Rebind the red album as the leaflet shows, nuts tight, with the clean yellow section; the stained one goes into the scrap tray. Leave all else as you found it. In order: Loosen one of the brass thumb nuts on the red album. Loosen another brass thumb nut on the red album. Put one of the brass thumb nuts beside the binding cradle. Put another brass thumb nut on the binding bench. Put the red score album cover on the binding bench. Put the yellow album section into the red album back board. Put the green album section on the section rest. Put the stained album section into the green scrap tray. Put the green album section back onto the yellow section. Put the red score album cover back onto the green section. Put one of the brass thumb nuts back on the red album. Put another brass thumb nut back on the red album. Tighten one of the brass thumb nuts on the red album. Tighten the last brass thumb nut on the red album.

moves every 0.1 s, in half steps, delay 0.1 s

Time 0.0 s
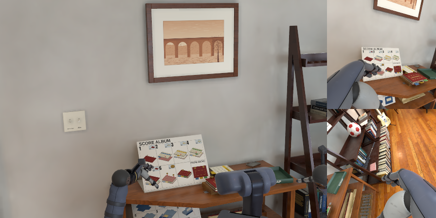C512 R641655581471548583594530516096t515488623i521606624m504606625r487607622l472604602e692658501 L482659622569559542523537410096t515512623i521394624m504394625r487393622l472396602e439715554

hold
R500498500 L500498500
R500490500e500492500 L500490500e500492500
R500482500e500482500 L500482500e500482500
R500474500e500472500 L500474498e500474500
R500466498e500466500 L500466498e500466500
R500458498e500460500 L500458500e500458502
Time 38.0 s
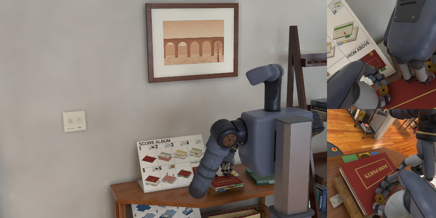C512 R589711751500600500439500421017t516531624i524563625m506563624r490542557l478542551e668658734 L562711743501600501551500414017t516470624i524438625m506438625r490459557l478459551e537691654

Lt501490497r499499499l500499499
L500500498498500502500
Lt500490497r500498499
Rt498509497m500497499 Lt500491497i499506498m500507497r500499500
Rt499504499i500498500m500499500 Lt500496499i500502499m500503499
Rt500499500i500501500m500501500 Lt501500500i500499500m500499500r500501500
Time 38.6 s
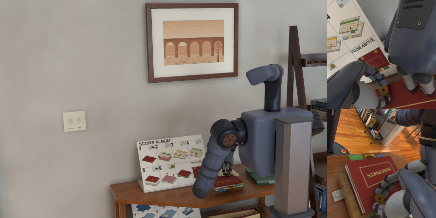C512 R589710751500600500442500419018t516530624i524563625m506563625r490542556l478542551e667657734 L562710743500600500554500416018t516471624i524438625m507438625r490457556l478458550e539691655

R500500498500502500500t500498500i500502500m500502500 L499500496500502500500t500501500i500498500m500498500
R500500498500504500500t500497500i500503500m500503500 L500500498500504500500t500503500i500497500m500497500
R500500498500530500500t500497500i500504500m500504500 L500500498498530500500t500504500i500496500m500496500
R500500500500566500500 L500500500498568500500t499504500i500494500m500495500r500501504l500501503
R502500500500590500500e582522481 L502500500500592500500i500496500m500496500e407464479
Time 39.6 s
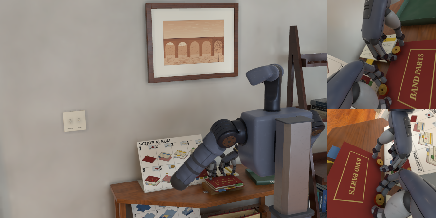C512 R588711751500600500401500514030t515524624i524569625m506569625r490542561l478540555e687666727 L563711742499600500450499414031t515476624i524430625m507430626r490460563l478460556e513678653

R500500500500600500500r500500502l501500502 L498498500500600498500r500500502e485462552
R498500500500604498500r500500502e450560450 L498498500500604498500l500500501
R500500500502608498500l500500502 L500500502500610498500r500500501l500500501
R500500500502612498500l500500502 L502498502500612498500
R500500502502602498500r500499501 L502498502498600498500
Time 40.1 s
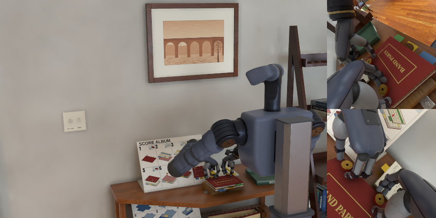C512 R588710751499600500456500590031t515524624i524570625m506570625r490542564l478539559e680679715 L562711742499600501400499493031t515476624i524430625m507430626r490460566l478460559e510667668

R500502500502560498500 L502498500498560498500l501501501
R500502498502520498500r500499501
Rr500499501
R502500498500500498500 L500498500
Rt500505500i500496501m500495500 Lt500496500i500505500m500506500
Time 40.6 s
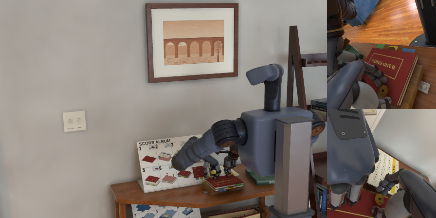C512 R588710751499600500492499600031t515524624i524570625m506570626r490540566l478539560e667684709 L562710742500600500404500530031t515476624i524430625m507430626r490460566l479461560e515663679

hold
Rt500505500i500495500m500494500 Lt499496500i500505500m500506500
R500500500500498500500t500504500i500493500m500494500 Lt499496500i500505500m500506500
Rt499504500i500493500m500497500 L500500500500498500500i500505500m500501499
R500500500500496500500t499499500i500496500m500500499 L500500500500496500500t500501500i500505500
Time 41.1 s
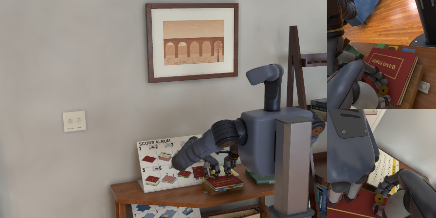C512 R588710751500600500491500600019t515529625i524563626m506563626r490540566l478539560e667684709 L562710742500600500404500529019t515472624i524438626m507437626r490460566l479461560e515663679

R500500498500494500500t500505498i499498498m500497498 L500500500500494500500t500499500i500501500m500502499
R500500498500488500500t501510497i499496498m500494498r500500497l501500497 L500500500500488500500t501494499i499502499m500505499r500500499
R500500498500478500500e523492514 L500500500500478502500t501490498i499503499m499507499r500500497l500500497
R500500500500458500500t500508498r500500497 L500500498500458502500i499504499l501500497
R500500500500434500500r500500497l501500498 L500500498500436500500i499505499r500500497
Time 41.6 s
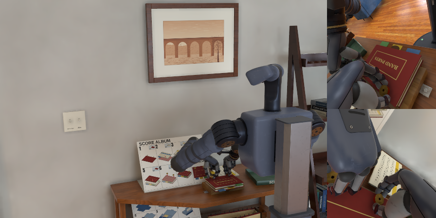C512 R588710751500600500477500597018t516530624i524563626m506563626r490540563l479540557e670683710 L563710742499600500401500515018t515471624i524439626m506438626r490460564l479461558e514664677

R500500500498412500500l501500498 L498502500502412500500t501490498m500506498r500500497l501499497
R500500498498398500500t500510498i499495499m500495498r500500497l500500498 L498502500502398500500t501489497i499505498
R502500498500394500500t500511497i499495498r500500497l500500498 L498500498500394500500t501488497i499506498m500507497r500500497l500500498
R502500500500394502500t500512497i499494498m500493497l500500498 L498502498500394500500r500500497l500500498
R500500500498398502500r500501497l500501498 L500502498502398500500m500508497l500500498e521540451
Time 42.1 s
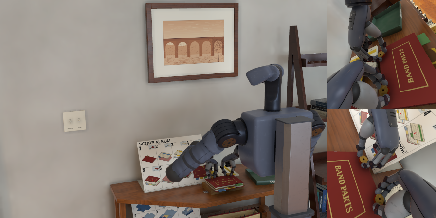C512 R588711751501600501411501545018t516530624i524562625m506563626r490540559l479540554e686673720 L563710742500600499425499434017t515470624i524439626m506437626r490460560l479460554e507670660

R500500500498404500500l500501498e493444548 L500500498502402500500r500499497l500499498
R500500500498404500500 L498500498500404500500
R500500500498404500500 L498502498500404500500
R500500500498402500500r500502499l500501499 L500502498498400502500r499499499l500499499
R500500500500396500500 L500500498498394502500
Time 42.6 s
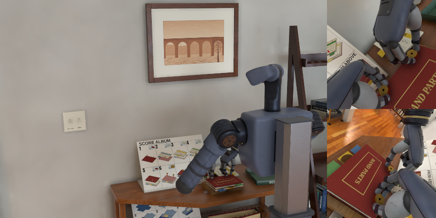C512 R589711751500600500415500448017t516530624i524562625m506563625r490541557l478541552e678659733 L563710742501600500516500401017t515470624i524439626m507437626r490459557l479459552e524686653

R500500500500412502500 L500500498498412502500
R498498498500454500500 L500500498498454502500i498507498r500498499
L499500496498486502500
R500500498500498500500t500510497i499495498m500495498r499501500
Rt500508498i499496499m500496499
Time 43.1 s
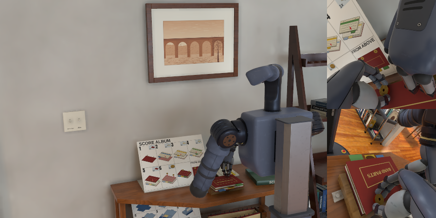C512 R589710751500600500442500418017t516530624i524562625m506562625r490542556l478542551e667656735 L563710742500600500554500416017t515470624i524438626m507438626r490457556l478459551e536690656

hold
Rt500509498 L500500498500500500500
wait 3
Rt500506499i499498500m500497499 Lt500493498i499505498m500505498
R498500500500502500500t500501500i500499500m500499500 L500500498498502500500t500498500i500501500m500501500
Rt500499500i500501500m500501500 Lt500501500i500499500m500499500
R500500500500508500500t500498500i500502500m500503500 L500502498498510500500t500502500i500498500m500498500
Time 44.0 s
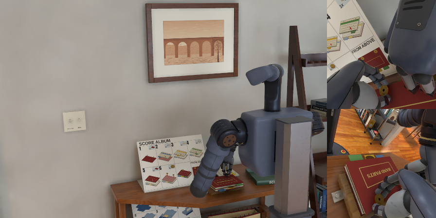C512 R588710751500600500442500419020t516528625i524563626m506563626r490543556l478542551e667656735 L563710742500600500554500416019t516471625i524437626m507437627r490457556l478459551e536690656

R500500500500540500500t500497500i500504500m500504500 L500502498500542500500t500503500i500497500m500497500
R500500500500576500500t500495500i500506500m500507500r500500501l500500501 L500500498500576500500t500505500i500494500m500493500r500501501l500500501
R500500498500594500500t500497500m500505500r500498503l500499504 L500498498500594500500i500494500m500494499r500502504l500501503
R502500498500598500500r500499503l500499503 L500498500500600500500t500502500r500501503
R500500500500596500500r500498506l501498505e560526471 L500500500500598498500m500499499r500502506l501502505
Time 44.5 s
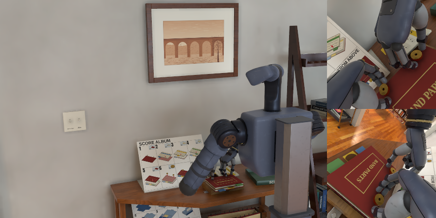C512 R589711751501600500404501472031t516524625i524569626m506570626r490542559l478541554e683661731 L562711742499600499490499401031t515476625i524430626m507430626r490458559l478459553e518682652

R500498500500594502500t499500500r500500504l501500503 L500500500500594498500r500501504l500500503
R500498498500594502500r500500504l501500502 L500498500502594498500m500501500r500500504l500500503
R500500498500596500500r500500502l500500502 L500498500500598498500r500500502l500500502
R498500500500600500500r500500502 L500498500500600498500r500500502
R498500502502606500500 L500498502499604496500r500500502l500500501
